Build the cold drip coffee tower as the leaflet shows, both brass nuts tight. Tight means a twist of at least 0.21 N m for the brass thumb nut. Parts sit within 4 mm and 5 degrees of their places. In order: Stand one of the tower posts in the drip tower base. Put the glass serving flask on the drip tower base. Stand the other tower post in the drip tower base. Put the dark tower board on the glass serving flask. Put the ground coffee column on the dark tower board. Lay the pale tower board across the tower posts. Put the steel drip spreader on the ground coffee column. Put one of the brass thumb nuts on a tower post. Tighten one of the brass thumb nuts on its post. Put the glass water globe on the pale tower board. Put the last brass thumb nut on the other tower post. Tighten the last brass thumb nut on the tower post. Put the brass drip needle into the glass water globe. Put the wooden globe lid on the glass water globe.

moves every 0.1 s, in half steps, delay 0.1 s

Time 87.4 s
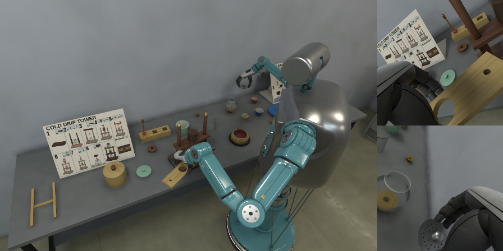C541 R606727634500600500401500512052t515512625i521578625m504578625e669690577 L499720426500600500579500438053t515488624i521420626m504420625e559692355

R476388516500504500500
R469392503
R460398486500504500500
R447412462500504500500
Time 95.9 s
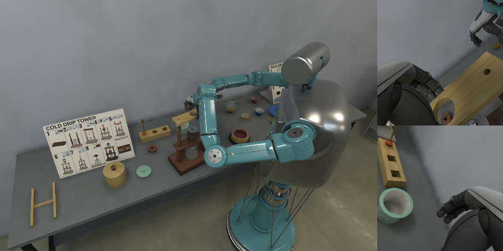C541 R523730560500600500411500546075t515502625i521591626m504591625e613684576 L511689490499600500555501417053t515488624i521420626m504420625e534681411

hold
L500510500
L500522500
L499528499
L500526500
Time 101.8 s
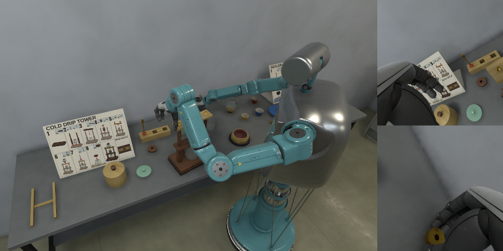C541 R522771594501600500418500558025t515523624i521564626m504563626e607694567 L483663442501600500570500429075t515498624i521409626m504409625e531666385

Rt501510498
R500484500
R500458497t500509498i500494498m500497499
R497434489500498500500
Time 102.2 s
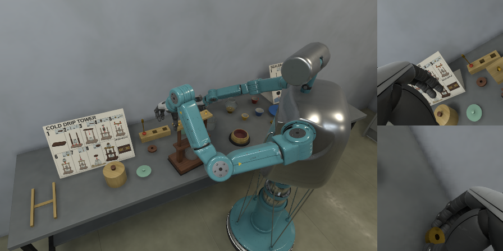C541 R522768594501600500418500558024t515525624i521564625m504564625e609693569 L483663442501600500570500429075t515498624i521409626m504409625e531666385

R494420472500494500500
R491412455500490500500t501510498i500493498
R488408443497488500500t501511497m500496498
R487406436497488500500t501512497i499492498
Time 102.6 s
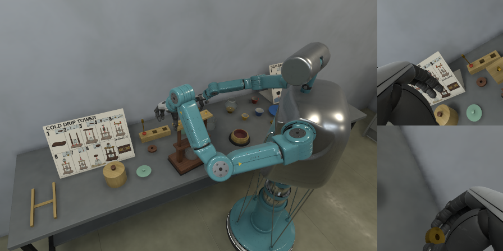C541 R521752587500600501416500554023t515526624i522563625m504564625e613690573 L483663442501600500570500429075t515498624i521409626m504409625e531666385

R488406435499486499500e496466516
R490406431500486500500e490466513
R493410428500486500500
R497414424499486499500
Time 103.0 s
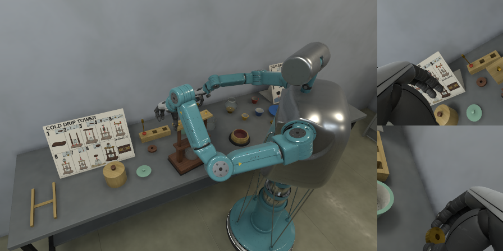C541 R518731571500600500410500544023t515526624i521563625m504564625e612682577 L483663442501600500570500429075t515498624i521409626m504409625e531666385

R500418421499486499500
R502422415499486499500
R507426414500486500500
R509430411500486500500
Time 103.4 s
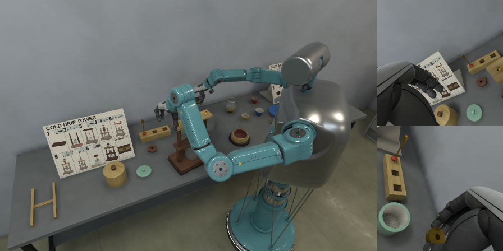C541 R519714554500600500406500535023t515526624i521563625m504564625e608678576 L483663442501600500570500429075t515498624i521409626m504409625e531666385

R514434407499486499500e467478487
R515436405499486499500e462476485
R515438405500486500500e459478479
R516438407500486500500e456478473
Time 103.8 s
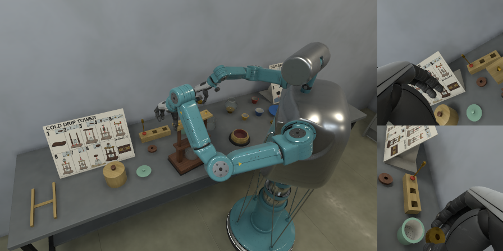C541 R522703537500600500404500527023t515526624i521563625m504564625e603675574 L483663442501600500570500429075t515498624i521409626m504409625e531666385

R518438405499486499500
R518440405499486499500
R515440405500486500500
R514446409500488500500
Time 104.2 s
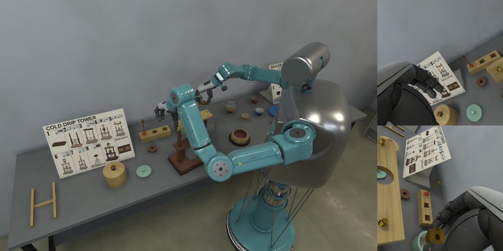C541 R525690517500600500401500517023t515526624i521563625m504564625e593671568 L483663442501600500570500429075t515498624i521409626m504409625e531666385

R515460414500488500500
R512488436499490499500
R507520467
R501530490
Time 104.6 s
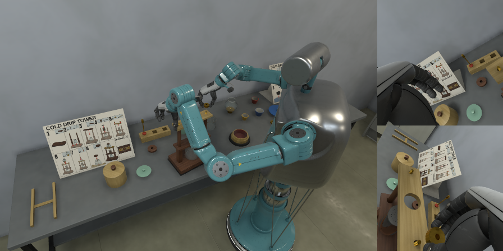C541 R528684502500600500400500509023t515526624i521563625m504564625e584667559 L483663441501600500570500429075t515498624i521409626m504409625e531666385

R500520500
hold
R500500500
hold
R500502500
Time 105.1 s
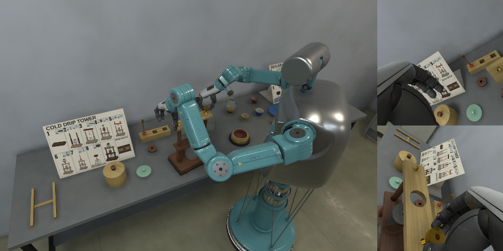C541 R528688501500600500400500509023t515526624i521563625m504564625e584669558 L483663442501600500570500429075t515498624i521409626m504409625e531666385

R499510499501500501500
R499518496
R499524496
R499522499
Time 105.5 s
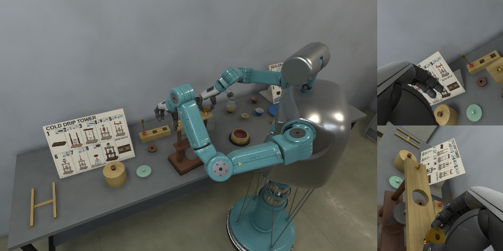C541 R528691501500600500400500509023t515526624i521563625m504564625e585671558 L483663442501600500570500429075t515498624i521409626m504409625e531666385

R501514501
hold
R500502500
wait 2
R501500501500512500500
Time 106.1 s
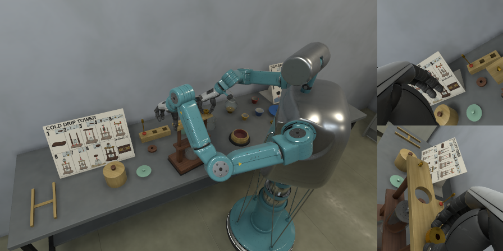C541 R528693501500600500400500509023t515526624i521563625m504564625e585672558 L483663442501600500570500429075t515498624i521409626m504409625e531666385

R501500504500530500500e489486489
R503500503500558497500e474454480
R501500501500584497500t500509498i500494498m500496499e462422465
R500502500500598500500t500508499i500495499e457410449
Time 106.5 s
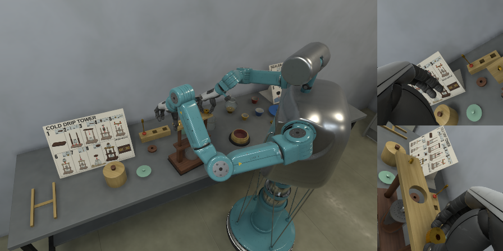C541 R528693501500600500405500530023t515526624i521563625m504564625e583668556 L483663442501600500570500429075t515498624i521409626m504409625e531666385

R499500501501602501500t501509498e461404439
R500500500500602500500t502511498i499494499e467400428
R500500500500602500500t502512497i499493498e476406422
R500500500500602500500e484424422
